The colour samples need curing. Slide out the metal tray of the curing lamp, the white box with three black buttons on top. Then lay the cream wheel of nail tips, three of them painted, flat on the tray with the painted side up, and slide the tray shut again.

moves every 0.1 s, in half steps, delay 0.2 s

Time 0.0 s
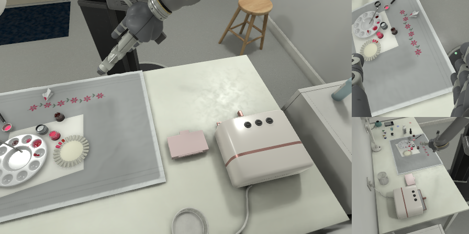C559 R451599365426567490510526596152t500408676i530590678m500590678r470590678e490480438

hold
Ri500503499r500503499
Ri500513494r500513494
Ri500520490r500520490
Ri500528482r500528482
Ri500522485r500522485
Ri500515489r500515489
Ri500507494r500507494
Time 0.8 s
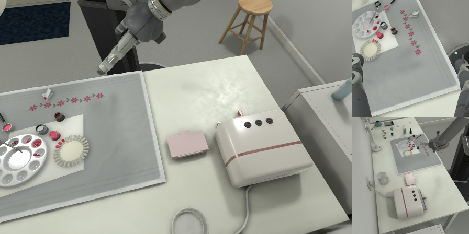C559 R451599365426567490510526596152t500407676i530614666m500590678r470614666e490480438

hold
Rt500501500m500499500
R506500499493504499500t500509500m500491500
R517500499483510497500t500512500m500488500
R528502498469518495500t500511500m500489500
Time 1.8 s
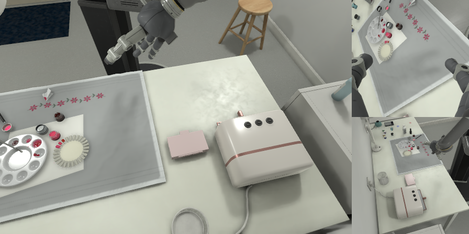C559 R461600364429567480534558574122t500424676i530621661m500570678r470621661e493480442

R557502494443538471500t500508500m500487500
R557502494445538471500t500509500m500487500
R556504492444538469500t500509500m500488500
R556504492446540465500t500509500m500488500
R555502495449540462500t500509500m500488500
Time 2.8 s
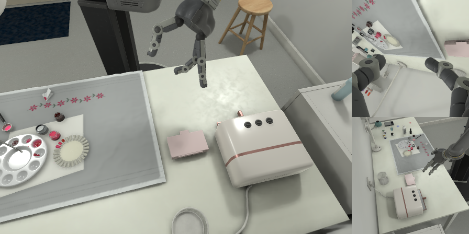C559 R493601359447572455583535457064t500447676i530621661m500534678r470621661e500481452

R556502492462544451500t500512500m500495500
R554502493466544450500t500512500
R556502492468544449500t500512500
R555502490471544447500t500513500
R554504493474546448500t500503499m500495499
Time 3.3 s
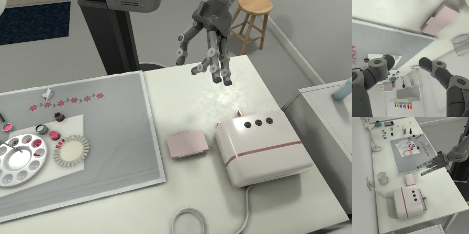C559 R509602357460575448559477422038t500462676i530621661m500524678r470621661e504482457

R554502493477548447500t500508497i500501499m500485495r500501499
R556502492479548446500t500502500i500504496m500499500r500504496
R553502491482548447500t500509498i500502498m500493497r500502498
R555502490486548445500t500501501i500505495m500509503r500505495
R556502492488548446500t500501501i500505496r500505496
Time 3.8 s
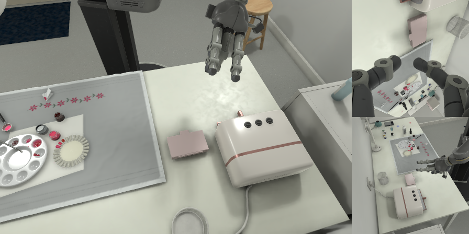C559 R525603354475579445498443418020t500472675i530620661m500517676r470620661e508485460

R553502491491550447500
R555502490495552445500m500503501
R555502490497552446500i500504496r500504496
R555502490500552447500
R553502491502550451500i500503497r500503497
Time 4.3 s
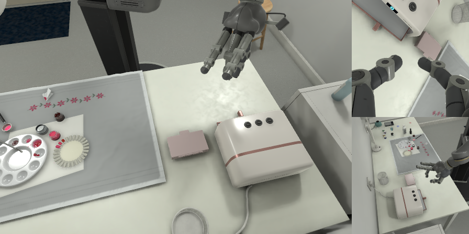C559 R540604351490584446433454441026t500474676i530622659m500523678r470622659e512487460

R547502492504546456500i500504496r500504496
R539500493506538464500
R528500494505528473500
R516500497504516485500i500503497r500503497
hold
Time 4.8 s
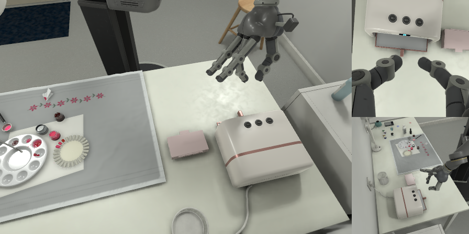C559 R554604349502587450403489478026t500474676i530622660m500523678r470622660e514489457

hold
R498500501500500500500
Ri500503497r500503497
hold
R500506500
R500516500i500503497r500503497e500516500
R500530500e498530501
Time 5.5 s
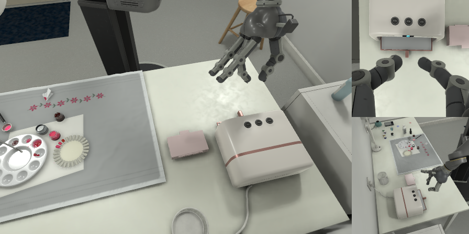C559 R555604349503587451402494483026t500474676i530620661m500523678r470620661e515490456

R500540500i500503497r500503497e500540500
R500550500i500503497r500503497e504544498
R500550500i500503497r500506494e504544498
R500542500i500503497e500540500
R500536500i500504497e498538501
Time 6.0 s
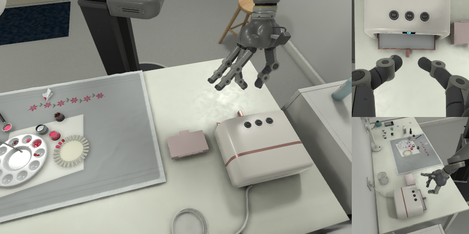C559 R555614349503587451402494482026t500474676i530618663m500523678r470618663e515498456

R500538500e500540500
R500538500e500540500
R500538500i500505496e498538501
R500538500i500505496e498540501
R500538500i500504496e498540501
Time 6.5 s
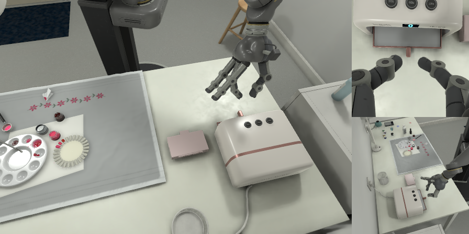C559 R555626349503587451402494482026t500474676i530620661m500523678r470619662e515512456

R500532500e496538502
R500520500i500503497e495528503
Ri500503497
hold
hold
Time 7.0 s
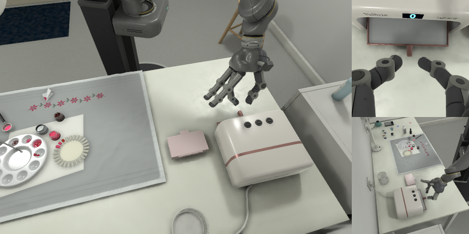C559 R555634349503587451402494482026t500474676i530621660m500523678r470619662e515520456

hold
Ri500503497
R499502498t500501500i500504496m500498500
R500510496t500504499i500503497m500493498r500504496
R500520491t500501500i500505496m500498500r500506495
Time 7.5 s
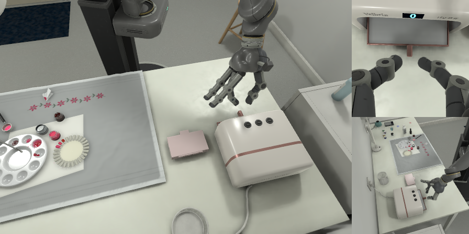C559 R555634349503587451402494482026t500474676i530620661m500523678r470619662e515520456

R502530486t500504499i500503497m500494498r500504496
R503534483t500500501i500505496m500502501r500505496
R501532484i500505496r500503497
R502526486t500504500i500505496m500497501
R501520488t500505500
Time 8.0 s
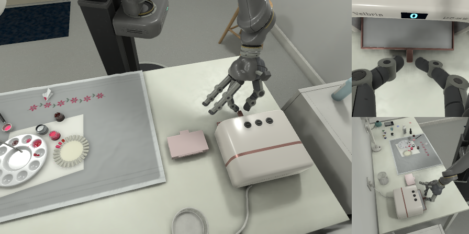C559 R555642346503587452402494483019t500477676i530621661m500519677r470623659e518523452

R498514492t500506500m500495500
Rt500505500m500495500
Rt500505500m500495500
R500500500t500500499m500495500
Rt500503498m500496498
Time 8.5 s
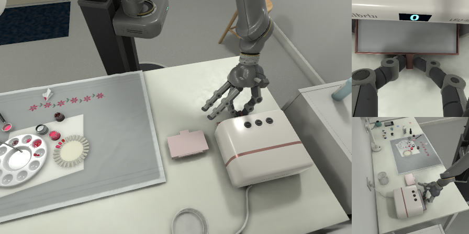C559 R556645343503587451402494482009t500481676i530623658m500515678r470624657e520526449

Rt500510496i500499501m500487494r500495504
Rt500516494i500495504m500478489r500493506
Rt500518492i500491507m500475487r500492506
Rt500517493i500491507r500492506
Ri500492506r500492506
Ri500492505r500492505
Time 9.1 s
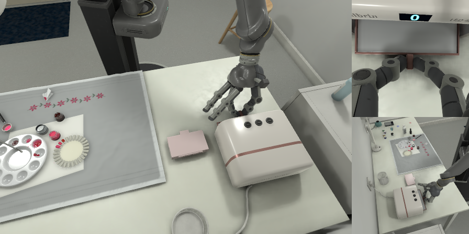C559 R556645343503587451402494482006t500483675i530618663m500513678r470618662e520526449

Ri500492505r500492505
Ri500492505r500492505
Ri500492505r500492505
Ri500493504r500492505
Rr500491504
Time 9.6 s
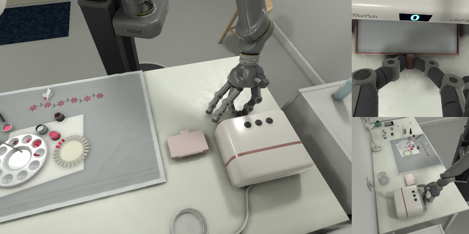C559 R556645343503587451402494482005t500483675i530606671m500512678r470607670e520526449

hold
hold
R498498510i500498501r500498501
R495498518
R493498532
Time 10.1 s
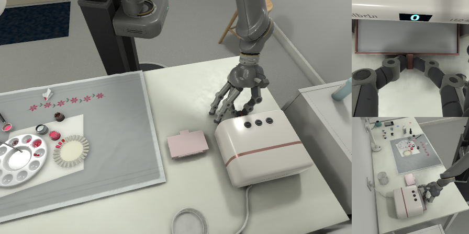C559 R556645343503587451402494482005t500483675i530600675m500512678r470595676e520526449

R491498542
R489498553
R488498560
R487498563
R487500563
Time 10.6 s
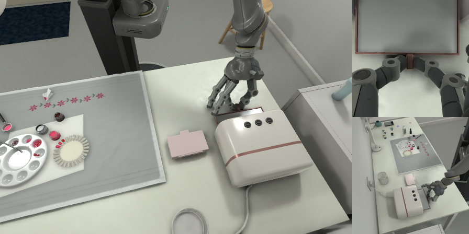C559 R553645353504587451402494482005t500484675i530598675m500513678r470594676e518523456

R488500556
R490498549
R492498535
R496500524t500512495i500499500m500481491
R497500517t500504499m500493498
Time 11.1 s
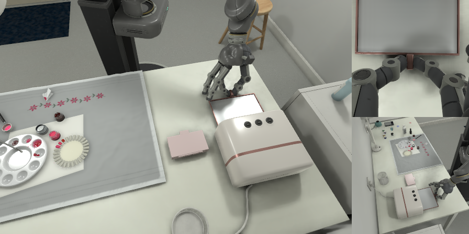C559 R550645369504587451402494482005t500484675i530598675m500513678r470594676e515519468

R497498512t500499500i500501500m500501500
R499498507t500498500i500501500m500502500
Rt500497499m500503499
Rt500496499m500503499
Rt500488500i500513492m500513500r500514493
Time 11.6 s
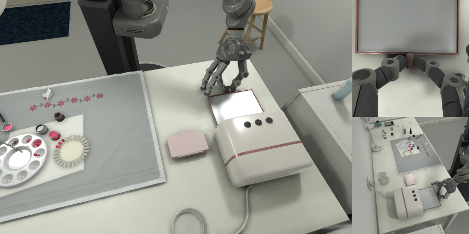C559 R549645373503587451402494482009t500482676i530598675m500515678r470594676e514519472

Rt500487500i500515491m500514500r500517491
Ri500516490r500517490
Ri500514490m500506500r500516489
R500502500t500498500i500511491r500514490
Ri500508493r500511492
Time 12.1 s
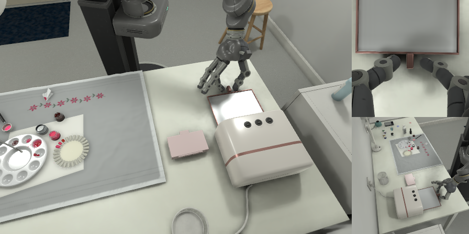C559 R549645373503587451402494482035t500470676i530612667m500528678r470609668e514519472

Ri500505496
Rr500502498
Ri500504496
R500492500t500491500m500509500r500502498
R499482503t500482500m500518500r500503497
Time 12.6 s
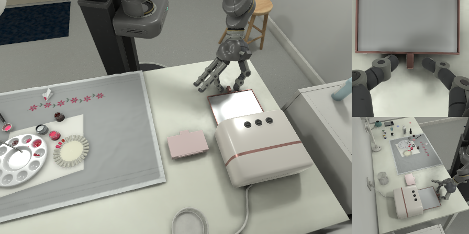C559 R549645373503587451402494482039t500468675i530623659m500530678r470623659e514519472

R496464506500498500500t500475500m500525500
R486446509501496502500
R463450495503490503500e437460487
R431476470505480506500t500494500e428456449
R409496452506474508500e426462431
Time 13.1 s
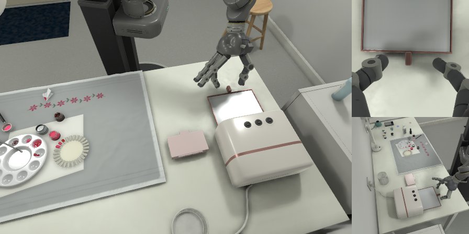C559 R548638374504587452402494481082t500447676i530625657m500552678r470622659e508515475

R407500451507472506500e430472435
R410496453507472506500e440480446
R414498456506474508500e453486456
R417500459506476508500e462492460
R419500458505476506500e470496463
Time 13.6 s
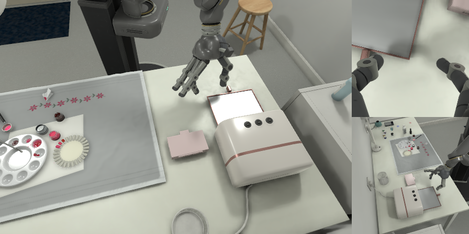C559 R526634363509590458410490458091t500442676i530625657m500556678r470622659e489506459

R418498456505474506500e480500465
R421500457506474508500e491504467
R422500459506476508500e494506463
R421500457506476508500e491506458
R415498455505474506500e489508452
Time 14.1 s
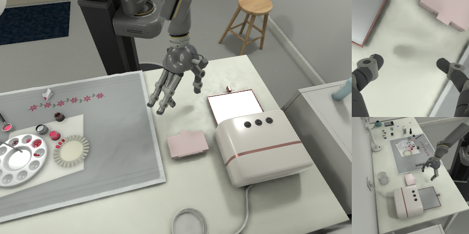C559 R503634352513593466423487437091t500442676i530625657m500556678r470622659e481505449

R410500453506472508500
R408502452506472508500
R408506452506472508500
R408508452506472508500
R408508452506472508500
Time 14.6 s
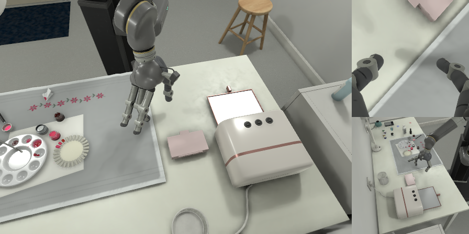C559 R479635340513596475443487419091t500442676i530625657m500556678r470622659e478508435

R407510451506472508500
R409512452506472508500
R408512452506472508500
R408510452505472506500
R408510452505472506500
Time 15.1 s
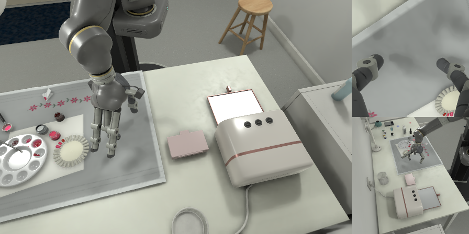C559 R453637326512598485468490406091t500442676i530625657m500556678r470622659e473516415

R408508452506472508500
R409504452506472508500
R413502454504474509500
R422502459503478507500
R438500467503482505500
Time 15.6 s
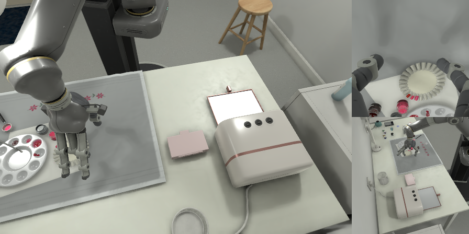C559 R428640313508600495496495400091t500442676i530625657m500556678r470622659e462529397

R456500476502486504500
R476500487501492502500
R491500495
hold
hold
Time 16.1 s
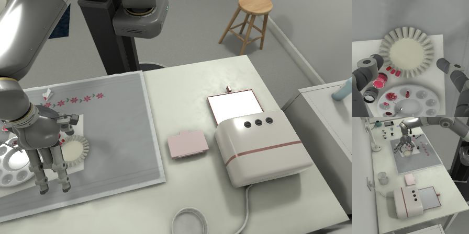C559 R412640305504600499512499401091t500442676i530625657m500556678r470622659e453539389

hold
R501506502
R500514504
R500520504
R500520504
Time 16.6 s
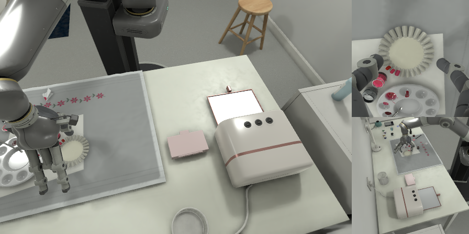C559 R412641305504600499512498401091t500442676i530625657m500556678r470622659e453539389

R501516502
R500512500
R500508500
hold
R500504500t500504500m500495500r500503498
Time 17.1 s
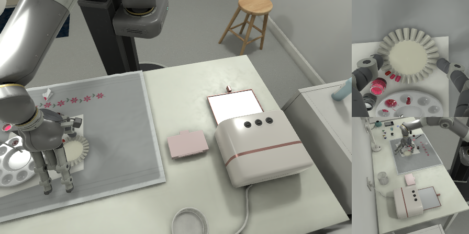C559 R412645306504600499512498401091t500441676i530625657m500556678r470622659e453540388

Rt500505500
Rt500504500i500498502m500494500r500501499
Rt500506500i500493506m500491500r500494505
Rt500506500i500493506m500491500r500493506
Rt500506500i500492506m500492500r500492506
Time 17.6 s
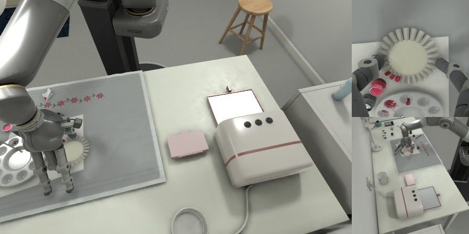C559 R412645306504600499512498401085t500444676i530624657m500553678r470624658e453540388

Ri500492506r500492506
Ri500492506r500492506
Ri500492505r500492505
Ri500492505r500492505
Ri500492505r500494504
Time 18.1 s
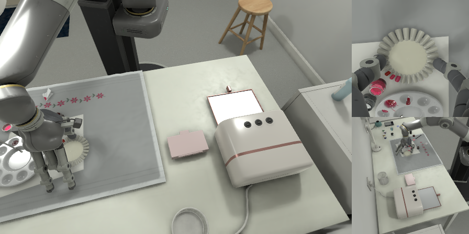C559 R412645306504600499512498401079t500447676i530613666m500550678r470613666e453540388

R501500502i500492504r500493504
R501496502
R501488502r500497501
R503482501r500498501
R504480500
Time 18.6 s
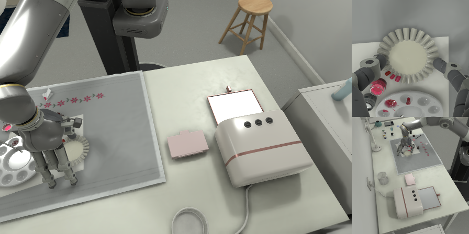C559 R412645306504600499512498401079t500447676i530601673m500550678r470602673e453540388

R507482501
R504488500
hold
hold
hold
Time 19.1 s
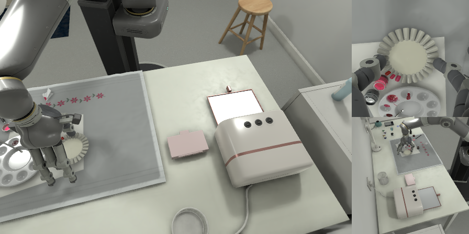C559 R413641306504600499512498401079t500447676i530600673m500550678r470600674e454538390

R511500506500504500500
R527500510500508500500
R548498518501512502500
R564496523501518502500
R580496529500524500500
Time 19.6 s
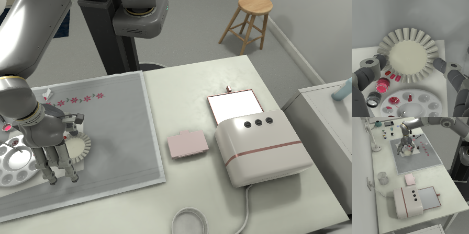C559 R416641307504600499509498400079t500447676i530600673m500550678r470600674e456537391

R588496534500526500500
R594494536500528500500
R596492535500528500500
R594490536502528499500
R596490535502528499500
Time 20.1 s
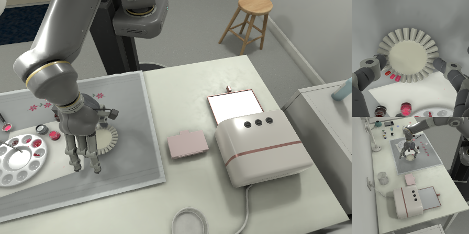C559 R438640315503600497486498401079t500447676i530600673m500550678r470600674e470528400

R595488533503528501500
R596486535503528501500
R594488536500528500500
R594492536500528500500e549490544
R595494533502528499500e550496541
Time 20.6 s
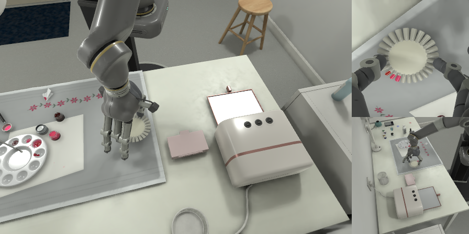C559 R465636325502600497459498409079t500447676i530600673m500550678r470600674e484522412

R596496535502530499500
R594498536500530500500
R596498535500530500500
R596500535502530499500
R593502534502530499500
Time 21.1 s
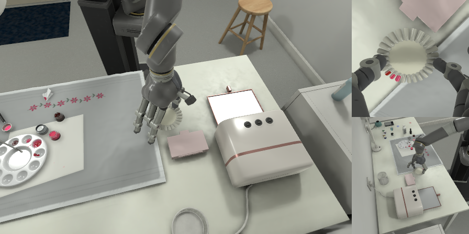C559 R491635335501600496435498424079t500447676i530600673m500550678r470600674e497520425

R594502532500530500500
R598502527500530500500
R599502523502528499500
R599504518502526499500
R599506514500524500500
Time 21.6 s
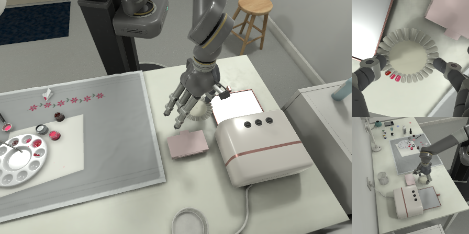C559 R517635344500600496416498447079t500447676i530600673m500550678r470600674e510522435

R596508508500522500500
R588508505500520500500
R575506505499518498500
R554504506499512498500
R532502503499506498500
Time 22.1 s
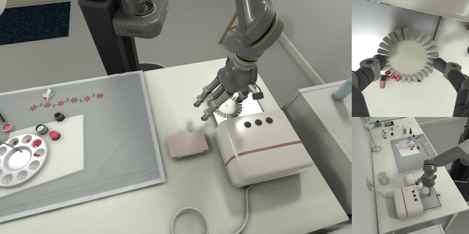C559 R544637347498600497406497467079t500447676i530600673m500550678r470600674e523532438

R515500500501504497500
hold
R500500500500500500500
hold
hold
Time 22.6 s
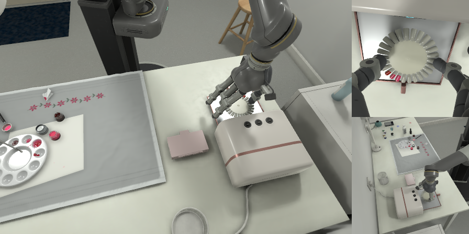C559 R553637348499600497403499474079t500447676i530600673m500550678r470600674e526535439

R498508501
R499520503
R501524502
R501522502
R498518501
